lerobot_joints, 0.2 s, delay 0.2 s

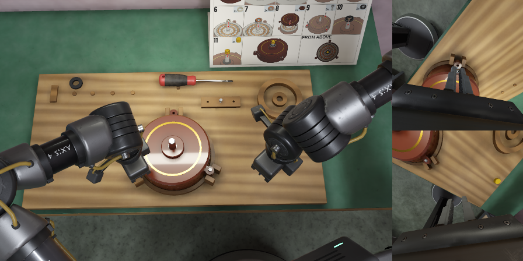R joints 124 11 -98 129 -66 25 3, 360 -65 178, -1 0 -100, 47 -88 -1, 21. L joints 118 31 -119 119 -67 14 99, 468 229 103, 0 0 -100, 97 26 0, 8. Torso joints 697. Base. Camera 143 167 1088, 35 -10 -93, -27 -96 0
{"right_j1.pos": 123.7, "right_j2.pos": 10.6, "right_j3.pos": -98.4, "right_j4.pos": 128.9, "right_j5.pos": -66.5, "right_j6.pos": 24.6, "right_j7.pos": 3.2, "right_grip.pos": 19, "left_j1.pos": 118.2, "left_j2.pos": 31.4, "left_j3.pos": -119.1, "left_j4.pos": 119.0, "left_j5.pos": -66.7, "left_j6.pos": 14.1, "left_j7.pos": 99.4, "left_grip.pos": 7, "t1.pos": 696.7, "forward.pos": 0.0, "left.pos": 0.0, "turn_left.pos": 0.0}

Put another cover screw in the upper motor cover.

{"right_j1.pos": 123.7, "right_j2.pos": 10.5, "right_j3.pos": -98.4, "right_j4.pos": 128.9, "right_j5.pos": -66.5, "right_j6.pos": 24.6, "right_j7.pos": 3.2, "right_grip.pos": 19, "left_j1.pos": 117.8, "left_j2.pos": 31.4, "left_j3.pos": -119.2, "left_j4.pos": 118.8, "left_j5.pos": -66.6, "left_j6.pos": 13.8, "left_j7.pos": 99.2, "left_grip.pos": 0, "t1.pos": 696.7, "forward.pos": 0.2, "left.pos": 0.0, "turn_left.pos": 0.0}
